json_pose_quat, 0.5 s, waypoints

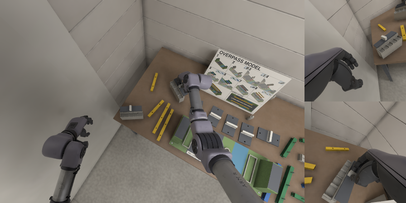R 642 -188 132, 0 0 -100, 89 46 0, 7, tips 15 38 124, 22 60 125, 5 59 125, -11 40 65, -27 38 58. L 350 331 207, 0 0 -100, -100 0 0, 40, tips 15 -19 124, 23 -74 125, 5 -74 125, -11 -40 66, -27 -37 59. Base. Head 0 69. Camera 216 0 935, 36 0 -93, 0 -100 0
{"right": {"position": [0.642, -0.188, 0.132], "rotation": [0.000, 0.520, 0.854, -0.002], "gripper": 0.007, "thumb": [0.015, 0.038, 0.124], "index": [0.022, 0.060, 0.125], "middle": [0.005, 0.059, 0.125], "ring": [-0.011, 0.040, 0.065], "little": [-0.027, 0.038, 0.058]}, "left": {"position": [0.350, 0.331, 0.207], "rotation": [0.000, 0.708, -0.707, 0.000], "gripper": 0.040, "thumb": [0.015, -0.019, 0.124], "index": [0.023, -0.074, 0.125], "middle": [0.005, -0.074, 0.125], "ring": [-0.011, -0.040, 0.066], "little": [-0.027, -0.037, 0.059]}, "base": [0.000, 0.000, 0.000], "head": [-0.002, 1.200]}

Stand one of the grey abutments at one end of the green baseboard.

{"right": {"position": [0.570, -0.237, 0.185], "rotation": [0.000, 0.577, 0.817, 0.005], "gripper": 0.000, "thumb": [0.020, 0.071, 0.105], "index": [0.020, 0.042, 0.117], "middle": [0.005, 0.041, 0.115], "ring": [-0.011, 0.040, 0.059], "little": [-0.027, 0.038, 0.055]}, "left": {"middle": [0.005, -0.075, 0.125], "little": [-0.027, -0.037, 0.060]}, "head": [-0.004, 1.200]}
